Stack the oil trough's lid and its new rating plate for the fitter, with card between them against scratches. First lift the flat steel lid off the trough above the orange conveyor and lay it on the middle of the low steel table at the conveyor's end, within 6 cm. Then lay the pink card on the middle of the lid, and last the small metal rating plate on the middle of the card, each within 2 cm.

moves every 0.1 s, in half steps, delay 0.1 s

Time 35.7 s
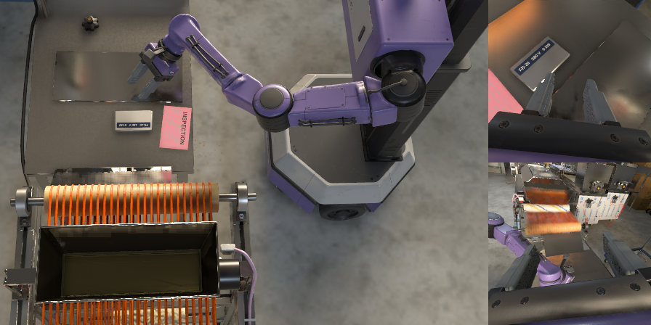C567 R495790514469518406409467524094e583790609 L465891461444572459441500581041e550833422

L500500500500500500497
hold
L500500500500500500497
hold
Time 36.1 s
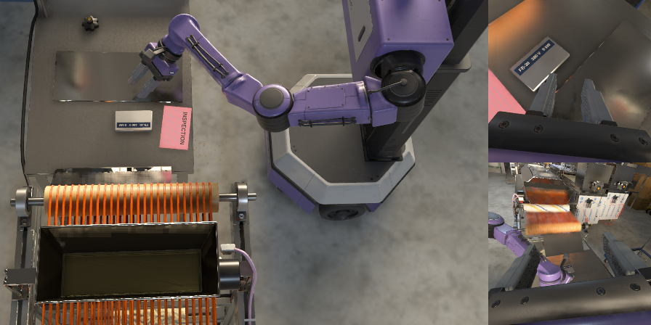C567 R495790514469518406409467524094e583790609 L465891461444572459441500581035e550833422

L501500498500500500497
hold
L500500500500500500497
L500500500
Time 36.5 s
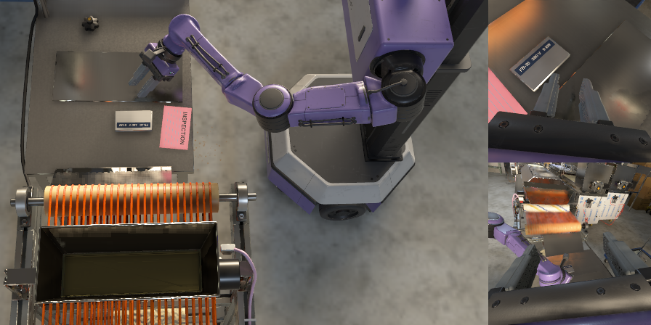C567 R495790514469518406409467524094e583790609 L465891461444572459441500581029e550833422

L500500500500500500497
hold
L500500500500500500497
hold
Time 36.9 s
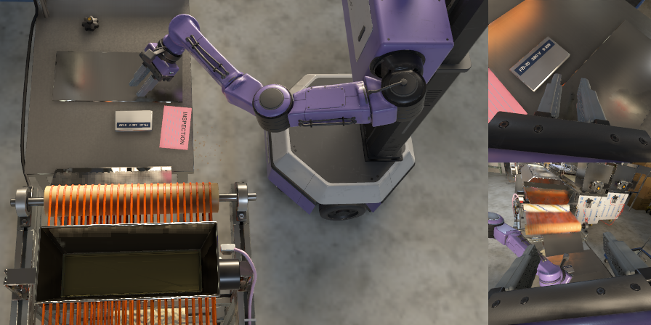C567 R495790514469518406409467524094e583790609 L465891461444572459441500581023e550833422

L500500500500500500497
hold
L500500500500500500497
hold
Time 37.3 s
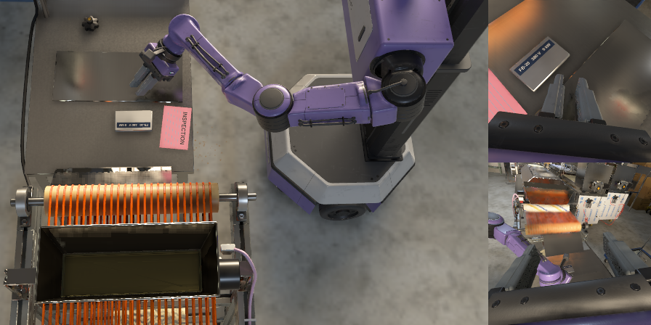C567 R495790514469518406409467524094e583790609 L465891461444572459441500581017e550833422

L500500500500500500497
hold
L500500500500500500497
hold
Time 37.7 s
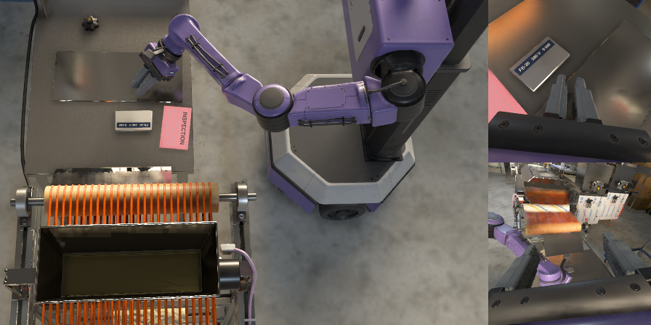C567 R495790514469518406409467524094e583790609 L465891461444572459441500581011e550833422

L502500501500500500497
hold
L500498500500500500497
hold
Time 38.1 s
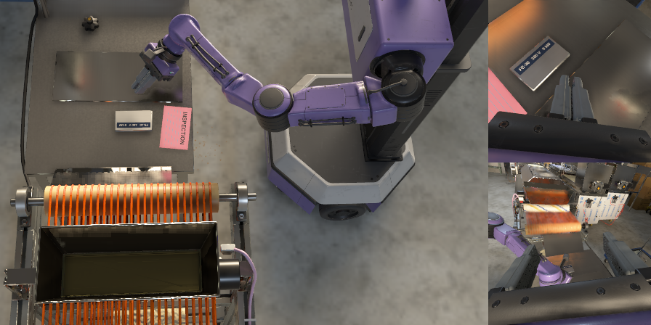C567 R495790514469518406409467524094e583790609 L465891461444572459441500581000e550833422

L501498498500500500540
L507500493500494500540
L517498485500484500540
L528498476500472500529
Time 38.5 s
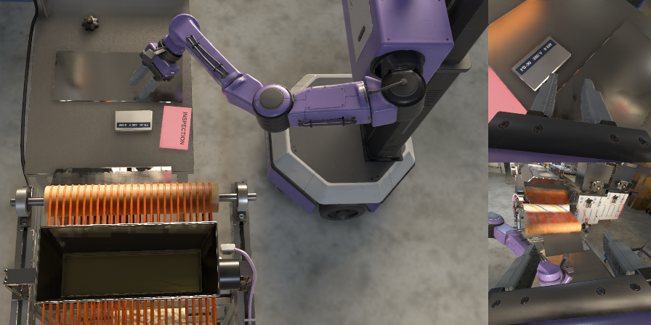C567 R495790514469518406409467524094e583790609 L466891460445572457438500579046e550833422

L538496468500462500525
L543496461500458500500
L544494460500456500506
L547496459500456500500
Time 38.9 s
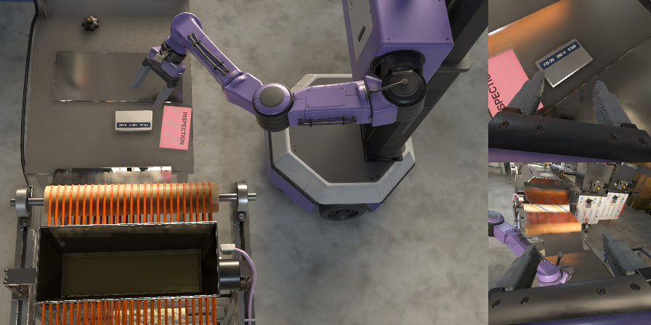C567 R495790514469517406409467524094e583790609 L473890454457572446422500562077e550831421

L546496461500454500505
L547496462500454500500
L546494464498454499506
L546496464498456499500
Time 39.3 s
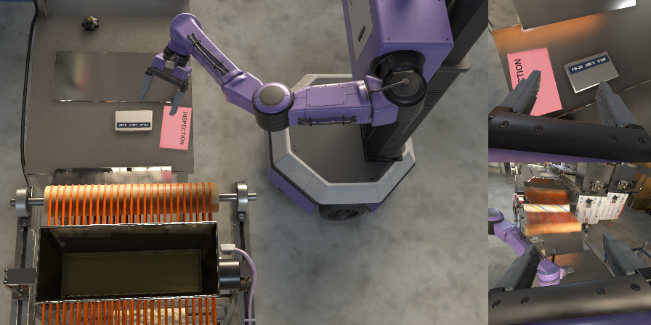C567 R495790514469517406409467524094e583790609 L482890447473572436407499538088e549829421

L546496464499456497505
L546504461501456498500
L545516463500458500500
L534536467500470500500
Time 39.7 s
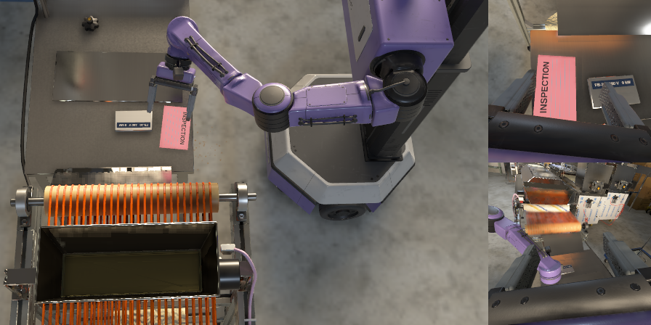C567 R496790514469517406409467524094e583790609 L490890441491572431401500512093e549828419

L517552475
L506546485500494500500
hold
hold
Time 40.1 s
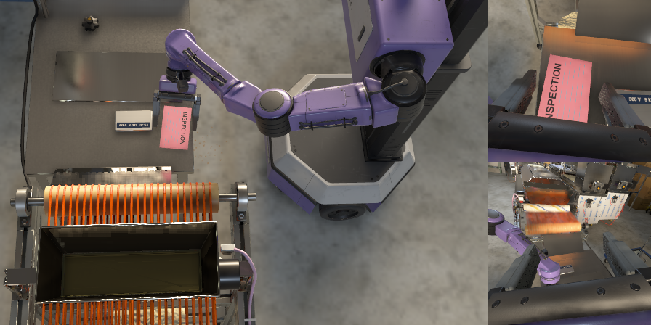C567 R495790514469518406409467524094e583790609 L492898437497572431400500505093e550832419

L500500500
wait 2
L500510500
L502522501
L502524501
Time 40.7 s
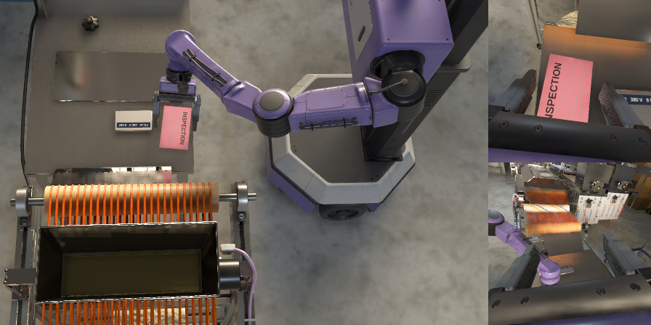C567 R496790514469518406409467524094e583790609 L492899437496572431400500505093e550833419

hold
hold
hold
L506502499
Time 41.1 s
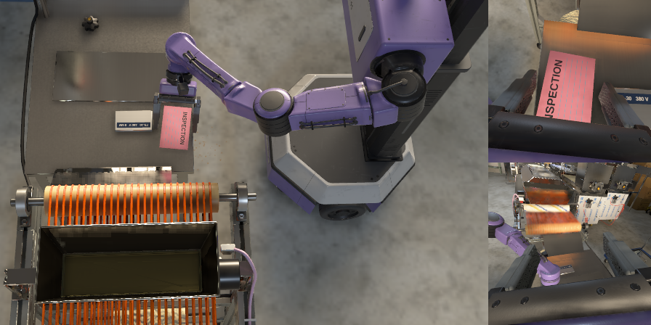C567 R496789514469517406409467524094e583790609 L492901437497572430400500505093e551834420

L511500498
L516500498
L516500498500500500500
hold
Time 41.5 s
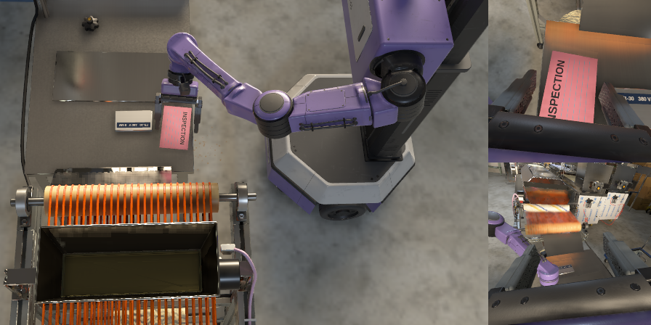C567 R495790514469517406409467524094e583790609 L494901437496572431400500505093e551834417

hold
hold
L501500498500500500497
hold
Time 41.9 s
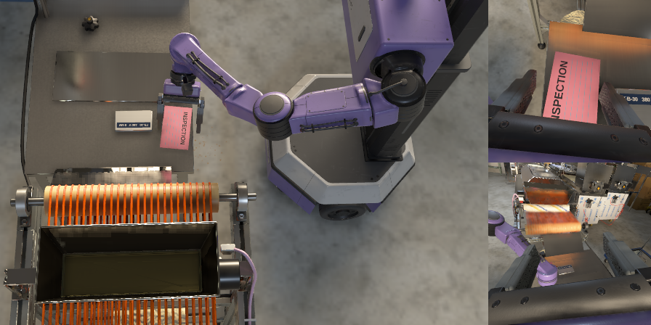C567 R495790514469517406409467524094e583790609 L495901437496572430400500505093e551834417

L500500500500500500497
hold
L500500500500500500497
hold
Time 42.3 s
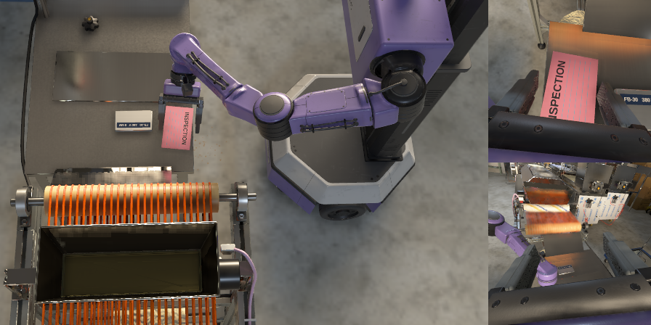C567 R495790514469518406409467524094e583790609 L495901437496572430400500505084e551834417

L500500500500500500497
hold
L500500500500500500497
hold
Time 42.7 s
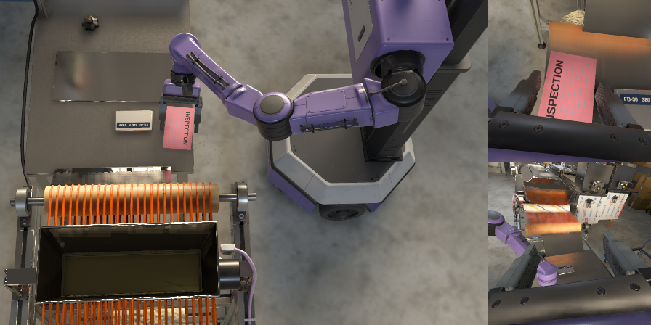C567 R496790514469518406409467524094e583790609 L495901437496572430400500505078e551834417

L500500500500500500497
hold
hold
hold
L496474502500504500500
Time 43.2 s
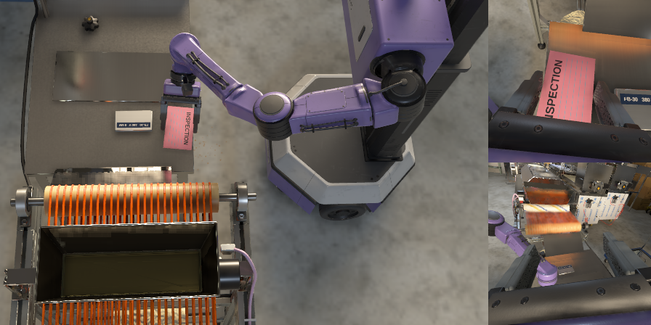C567 R495790514469518406409467524094e583790609 L495901437496572430400500505076e551834417

L491450506500508500500
L476448518500522500500
L463468530500534500500
L451486540500544500500
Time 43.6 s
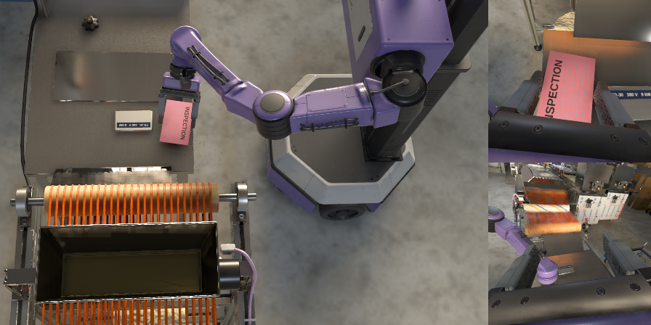C567 R496790514469517406409467524094e583790609 L491893440488572431401500517076e549829416

L448492542500546500500
L448492542500546500500
L449492543500546500500e503514509
L449494543500546500500e503512507
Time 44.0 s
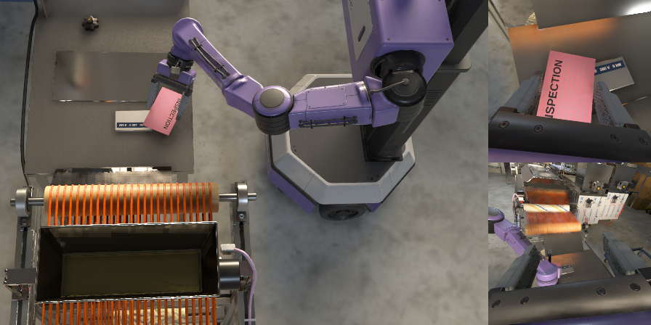C567 R495790514469518406409467524094e583790609 L482892447470572437410500543076e549830419

L448496545500548500500e504514505
L448496545500548500500e502508504
L450496546500548500500
L450498546502548501500
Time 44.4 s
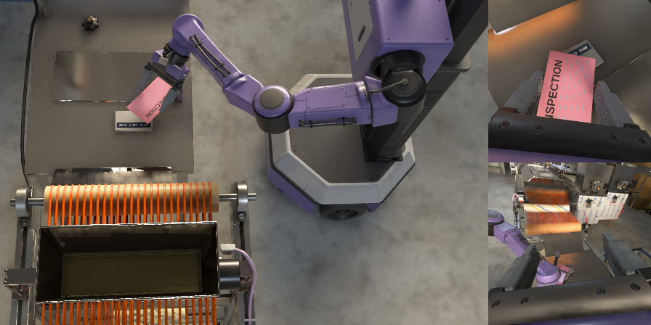C567 R495790514469518406409467524094e583790609 L473891455454572448426501567076e550832421

L450500546502548501500
L448502545502546501500
L450504546502546501500
L451506544500546500500
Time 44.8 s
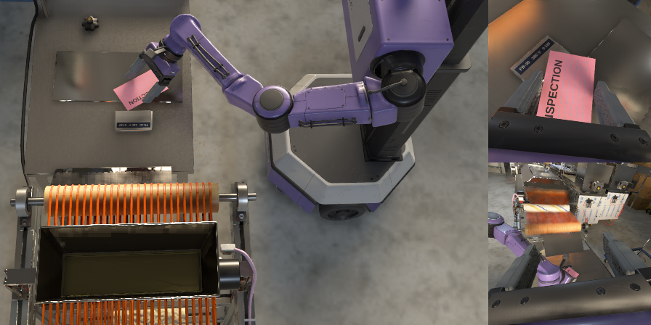C567 R495790514469518407409467524094e583790609 L463891463441572464448500586076e550834422

L451506544500548500500
L451506544502548501500
L453506545502548501500
L454510544502546501500
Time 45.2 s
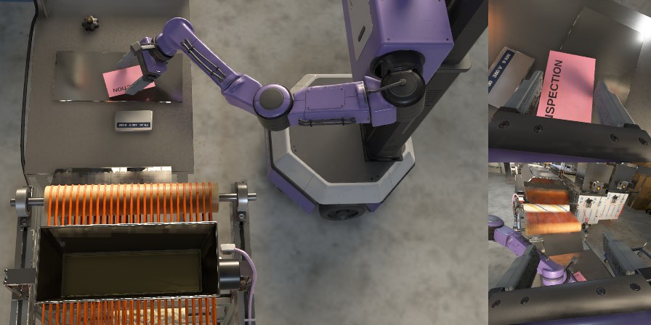C567 R495790514469518407409467524094e583790609 L455892471433572483475500597076e551835424

L458514541501542503500
L470528530502530501500
L484540516500516500500
L494536506500506500500
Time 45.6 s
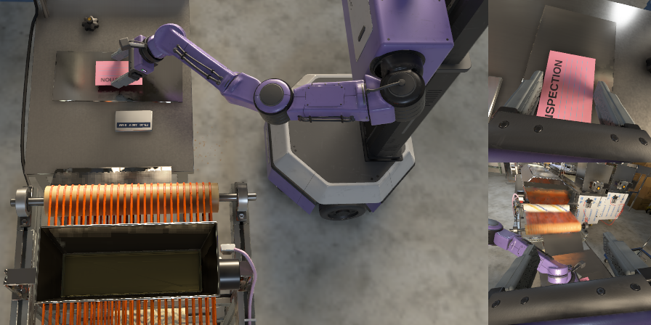C567 R495790514469518407409467524094e583790609 L449897477431572496495500600076e552838430

L499522502
hold
hold
hold
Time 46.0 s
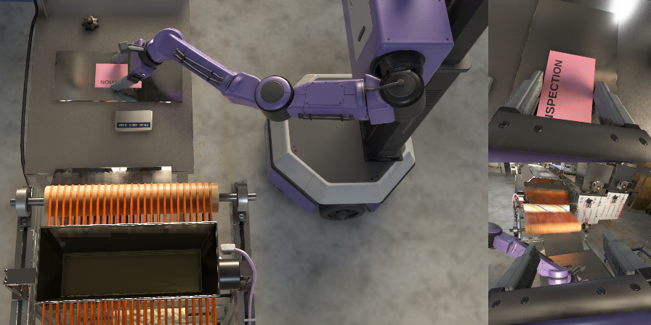C567 R495790514469518406409467524094e583790609 L448900477431572497496500600076e552839431

L500500500500500500514
hold
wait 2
L500498500
L500486500
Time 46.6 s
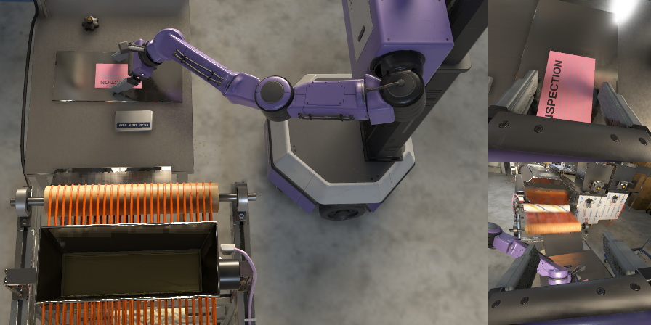C567 R495790514469518406409467524094e583790609 L448900477431572497496500600090e552839431

L502472497500500500497
L513454485500500500496
L526444465
L538454434500500500497e501490385
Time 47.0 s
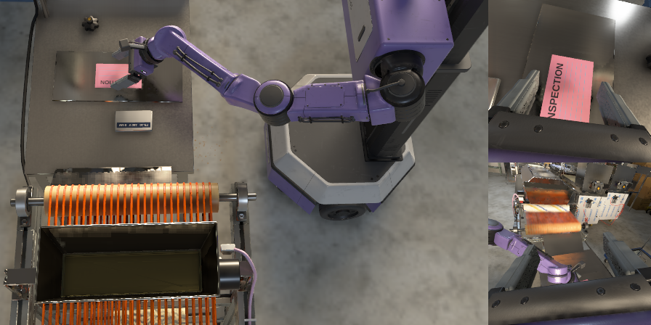C567 R495790514469517406409467524094e583790609 L450893475430572497496500600086e551836423

L542474405
L542490388500498500500
L541498385
L540506387501498498500
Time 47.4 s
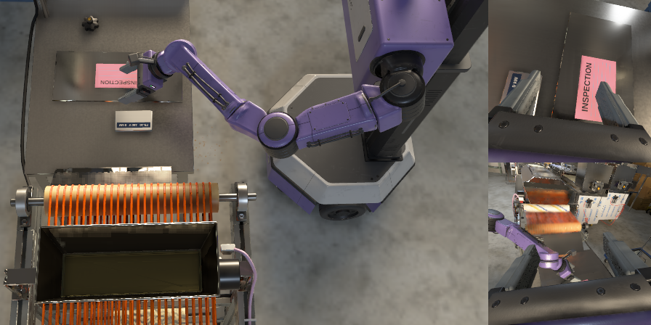C567 R495790514469517406409467524094e583790609 L458889458430571497495500600083e555836401

L535516395
L519534426
L504548462
L496540488
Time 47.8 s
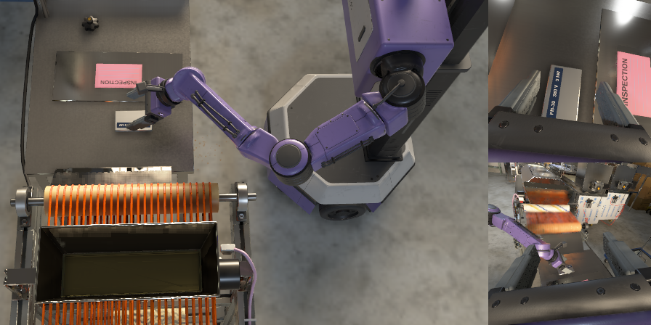C567 R496789514469518406409467524094e583790609 L462894443431572497495500600083e560837389

hold
L498504499500498500497
L500500500500498500496
hold
